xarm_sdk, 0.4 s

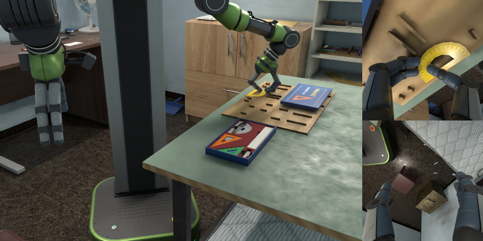R 657 -176 979, 0 0 -100, 100 0 0, 126, tips 0 -75 146, 12 74 147, -12 74 147. L 51 517 772, 0 0 -100, -13 -99 0, 12, tips 0 16 129, 12 -13 131, -12 -13 130. Base. Camera 1288 -44 1247, -90 16 -41, 18 98 -1
right.set_servo_cartesian([657.3, -175.9, 979.0, -179.8, 0.1, 90.0])
right.set_gripper_position(850)
right.move_thumb(0.0, -74.8, 145.6)
right.move_index(11.5, 73.6, 146.7)
right.move_middle(-11.5, 73.6, 146.7)
left.set_servo_cartesian([51.0, 517.4, 772.4, -180.0, 0.1, -7.7])
left.set_gripper_position(80)
left.move_thumb(0.0, 16.0, 129.2)
left.move_index(11.5, -12.5, 130.5)
left.move_middle(-11.5, -13.4, 130.5)
base.move(0.0, 0.0, 0.0)

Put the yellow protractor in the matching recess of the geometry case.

right.set_servo_cartesian([657.2, -176.0, 978.9, -179.8, 0.0, 90.0])
left.set_servo_cartesian([51.7, 516.8, 784.2, -179.9, 0.2, -7.7])
left.set_gripper_position(0)
left.move_thumb(0.0, 10.4, 126.2)
left.move_index(11.5, -8.5, 128.5)
left.move_middle(-11.5, -9.4, 128.4)
